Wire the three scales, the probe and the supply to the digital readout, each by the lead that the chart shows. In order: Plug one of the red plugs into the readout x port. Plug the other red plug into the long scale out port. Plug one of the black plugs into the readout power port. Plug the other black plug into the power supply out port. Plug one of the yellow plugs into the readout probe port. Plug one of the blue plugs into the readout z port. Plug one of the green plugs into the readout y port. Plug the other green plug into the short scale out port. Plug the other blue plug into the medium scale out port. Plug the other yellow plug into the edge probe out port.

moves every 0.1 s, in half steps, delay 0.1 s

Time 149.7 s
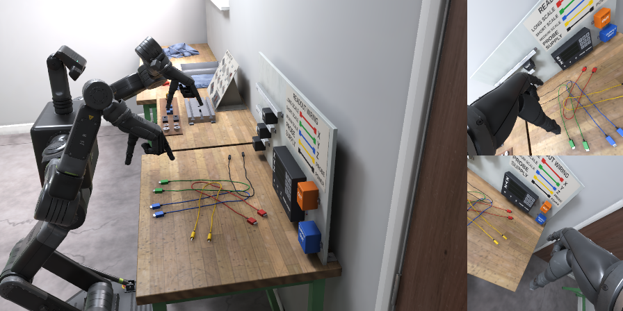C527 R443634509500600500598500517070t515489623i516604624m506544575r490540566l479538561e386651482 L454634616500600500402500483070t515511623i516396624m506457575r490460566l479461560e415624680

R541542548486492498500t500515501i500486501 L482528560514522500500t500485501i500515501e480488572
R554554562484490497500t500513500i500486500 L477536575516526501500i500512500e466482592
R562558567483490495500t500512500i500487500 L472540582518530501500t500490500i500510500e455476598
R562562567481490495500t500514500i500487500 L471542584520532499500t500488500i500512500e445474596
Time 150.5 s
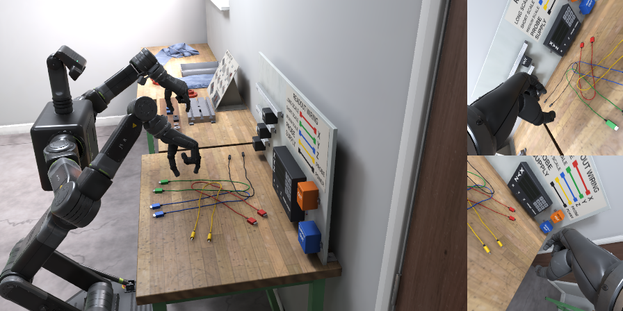C527 R465656531507597477595501530023t515520624i516573625m506544575r490540566l479539560e396654486 L444649646506597524402501521027t515483625i516425626m506457575r490460566l479461560e400621712

R561562569479488490500t500502500i499499500 L469542586519532495500t500498500i499503500
R560562567479488490500t500504499i500493499m500500499l500500499 L469542586519532493500t500499499i500503499
R560564567479486490500t500499500i499500500m500500499 L467542584518532491500t501487497i501513497m500500498r500500498l500500498
R560564565479486490500t499500500i500501500m499500500 L467542584518532491500t500498500i500501500m500499500r500500501l500500499
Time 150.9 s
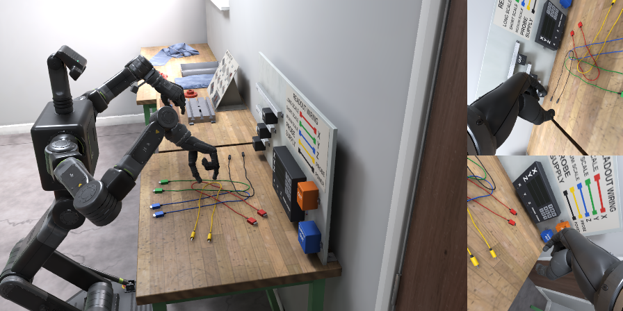C527 R478669544515592464592500539018t515523624i515569625m506544574r490540566l479539560e408658493 L438658664517592535410500543021t515479624i515429625m506457575r490460566l479461560e390630729

R558562565479488490500t500499500m500500501 L467542586518530491500t500492499i500507499m500500499r500500499
R560564565479488490500 L467544588516530489500t499504501i499494501m500500501r500500501l501500501
R558562565482488489500e546524550 L467544586516532487500
R558562565482488489500e542522550 L467544586515532486500
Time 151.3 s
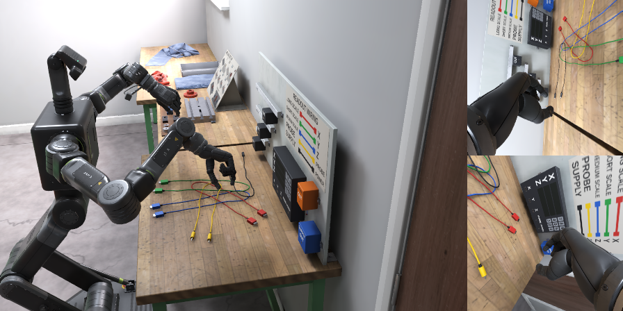C527 R491683557524585453588501547020t515522624i515571625m506543575r490540566l479539559e419663503 L433667681532586540421501562014t515474624i516433625m506457574r490460565l479461559e370643745

R558562563484488487500 L467544586515532486500
R560564563484488489500 L467544588515532486500
R560564563486490489500 L468540582513530486500
R563562561488490490500 L471536572511526486500
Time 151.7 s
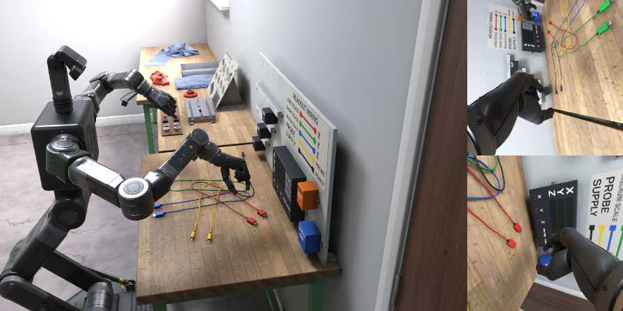C527 R504696570534577446584501554020t515522624i515571625m506543575r490540566l479539559e427668514 L427676699549577540437500578019t515477624i515429625m506457574r490460566l479461560e339654752

R558560554489492492500 L478528557508522487500
R553552548491494492500 L484520544506516491500
R542544540495496495500 L491512527503510494500
R532532528497496495500
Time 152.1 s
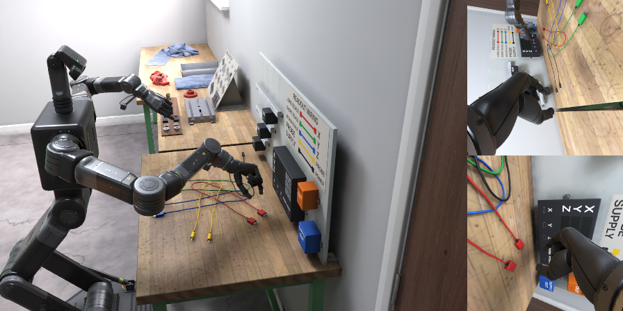C527 R515707582541570442582501558020t515522624i515571625m506543575r490540566l479539559e434674528 L423682710561571536449501586019t515477624i515429625m506457574r490460566l479461560e315657748

R520518516
hold
hold
hold
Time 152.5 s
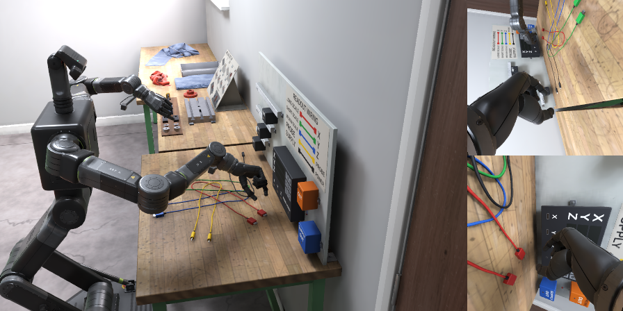C527 R519711585543569441581500559020t515522624i515571625m506543575r490540566l479539559e435677534 L423682711561571535450501586019t515477624i515429625m506457574r490460566l479461560e313657747

hold
hold
R501498496 L499496496
hold
R499496496
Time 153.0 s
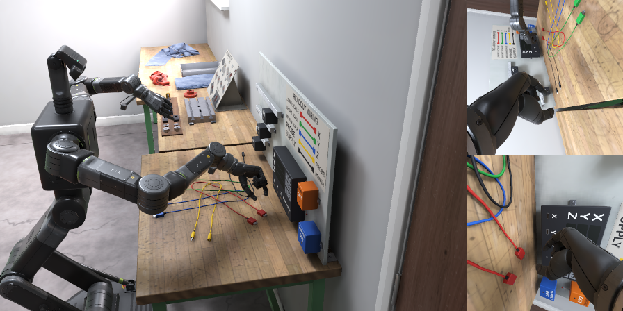C527 R519711585543569442581500559020t515522624i515571625m506543575r490540566l479539559e435677533 L423682710561571535450501586019t515477624i515429625m506457574r490460566l479461560e313657747

hold
hold
hold
R500522498
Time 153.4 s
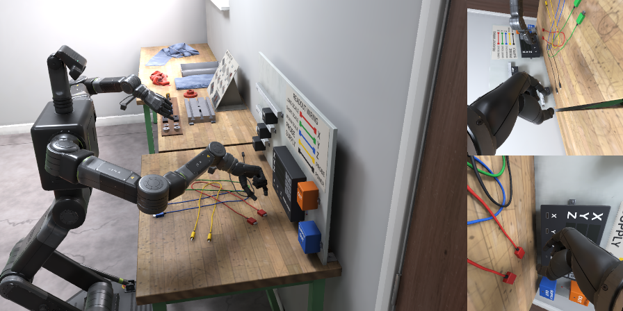C527 R519710585543569442581500559020t515522624i515571625m506543575r490540566l479539559e435676533 L423682710561571535450501586019t515477624i515429625m506457574r490460566l479461560e313657747

R500544498500498500500e496514499
R500560498e494520501
R501554496e494520501
R498548498
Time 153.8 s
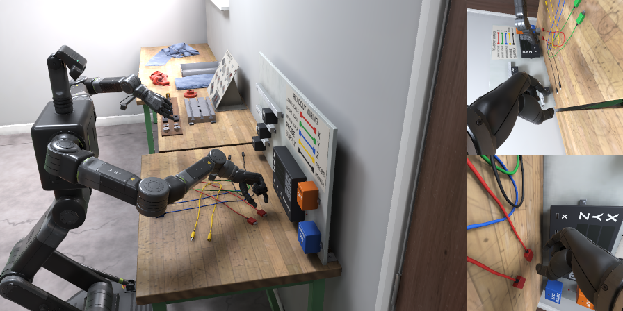C527 R519719584543569442580500560020t515522624i515571625m506543575r490540566l479539559e435679533 L423682710561571535450501586019t515477624i515429625m506457574r490460566l479461560e314657747

R498536498
R500524500
R500516500
hold
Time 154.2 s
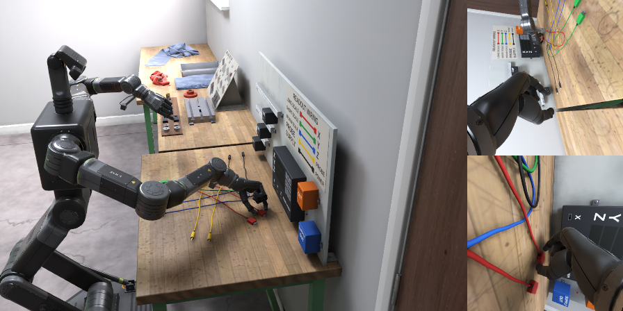C527 R519726585543569442580500560020t515522624i515571625m506543575r490540566l479539559e434683534 L423682710561571535450501586019t515477624i515429625m506457574r490460566l479461560e314657747

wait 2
Rt500504500i500496500
hold
Ri500496500
Rt500503500i500496500
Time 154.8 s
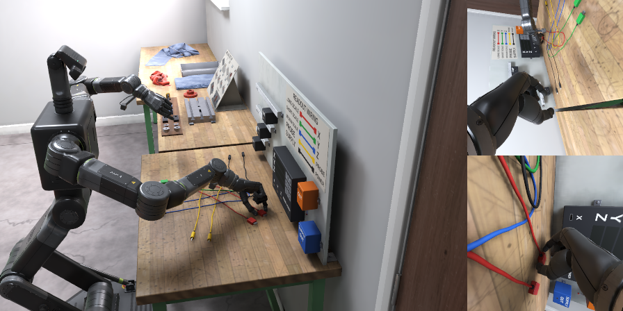C527 R519727585543569442580500560016t515525624i515569625m506543575r490540566l479539559e434683535 L423682710561571535450501586019t515477624i515429625m506457574r490460566l479461560e313657747

Rt500503500i500496500
Ri500496500
Rt500503500i500496500
R498500498t500503500i500495500
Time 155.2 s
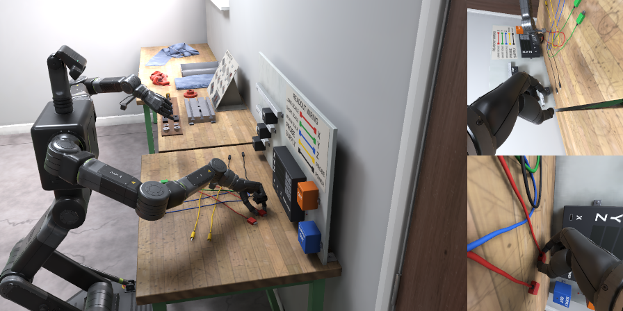C527 R519727585543569442580500560010t515528624i516564625m506543575r490540566l479539559e434683535 L423682710561571535450501586019t515477624i515429625m506457574r490460566l479461560e313657747

Rt499500500i500499500
Rt500506498i501493497m500500498r500500499
Rt501513496i502486495m500500497r500500497l501500497
Rt502518495i503483494m500500497
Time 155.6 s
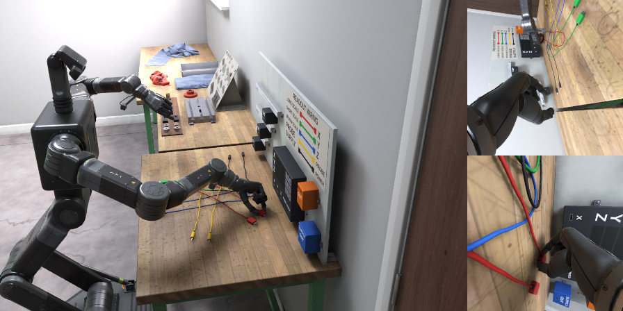C527 R519727585543569442580500560009t515529624i516562625m506544574r490540565l479539559e434683535 L423682710561571535450501586019t515477624i515429625m506457574r490460566l479461560e313657747

Rm500500497r500500497
Rt502518495m500500497r500500497l501501497
Rt502517495m500500497
Rm500500497r500500497
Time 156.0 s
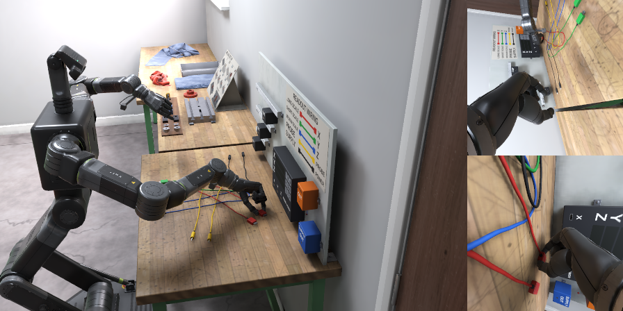C527 R519727585543569442580500560007t515530624i516562625m506544570r490540561l479540555e434683534 L423682710561571535450501586019t515477624i515429625m506457574r490460566l479461560e314657747

Ri502483494m500500497r500501497l500500498
R500498498t502519494i502481493m500500497l500500498
R496486497t503522493i503479492m500500497r500501498l500500498
R490470496500498500500t503523492i504478492m500500497r500501498l500501498
R484452497500494498500i504478491
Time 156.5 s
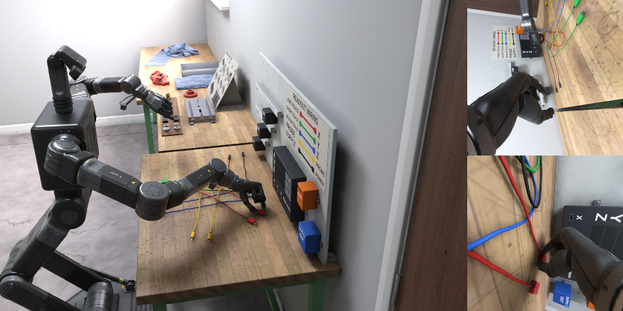C527 R519726585543569442580500560007t515530624i515561625m507544566r490541558l479540553e434683534 L423682710561571535450501586019t515477624i515429625m506457574r490460566l479461560e313657747

R482442501500490500500i504477491m500501498r500501499
R480442509502480500500
R483450515500468500500
R488466520500462500500r499501499l500501500
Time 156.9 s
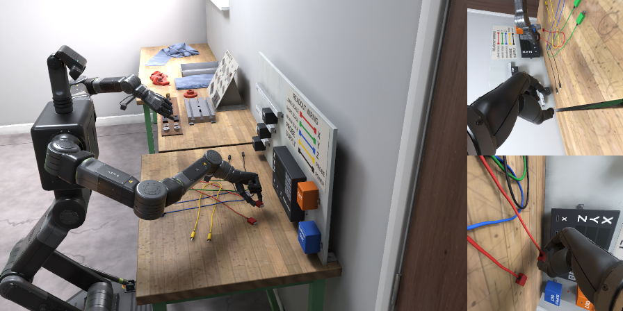C527 R515716586548569446575500566007t515530624i515561625m507545563r490542557l478541551e433679529 L423682710561571535450501586019t515477624i515429625m506457574r490460566l479461560e313657747

R492478521500460500500e491480470
R493490519500462500500e491482472
R493496517500462500500
R493500519502460500500
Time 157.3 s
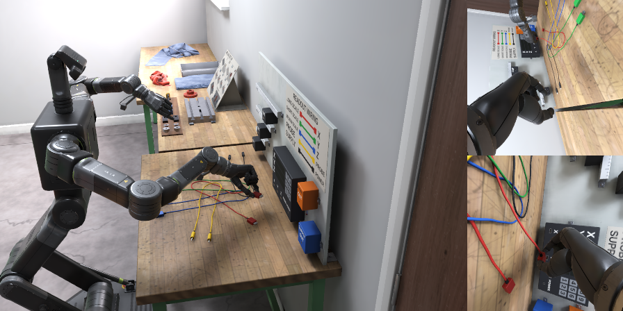C527 R514711590561569460555500584008t515530624i515561625m507545563r490543556l478542551e431675523 L423682710561571535450501586019t515477624i515429625m506457574r490460566l479461560e313657747

R495500517502460500500
R495502517500462500500
R495502517500462500500
R495502517500460502500
